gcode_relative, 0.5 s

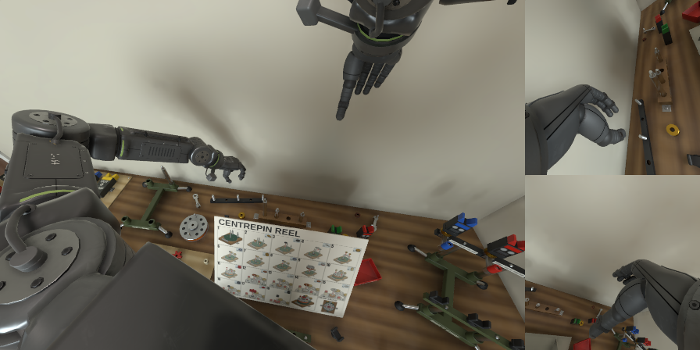R 471 59 1410, 0 0 -100, 100 0 0, 81, tips 13 -10 103, 18 89 104, 3 90 105, -11 90 102, -24 88 86. L 480 350 1009, 0 1 -100, -84 54 0, 29, tips 12 -19 104, 19 -59 105, 5 -60 105, -9 -34 56, -18 -33 50. Base. Head 28 50. Camera 121 39 1587, 56 30 -77, 47 -88 0

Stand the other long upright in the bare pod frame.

T2 G91 G1 X-0.5 Y-98.2 Z-14.1 A-0.4 B0.4 C-29.2 S28.8
